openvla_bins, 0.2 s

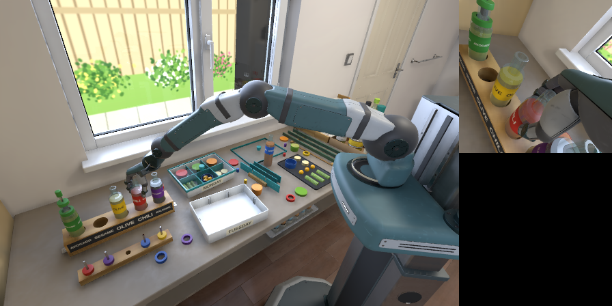R -349 147 888, -10 92 39, -89 -25 38, 41, tips 15 19 125, 22 75 126, 5 75 125. Base. Camera 1518, 2 -85 -53

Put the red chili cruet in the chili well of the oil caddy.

128 125 126 128 128 128 134 128 123 128 128 134 128 128 133 128 128 128 128
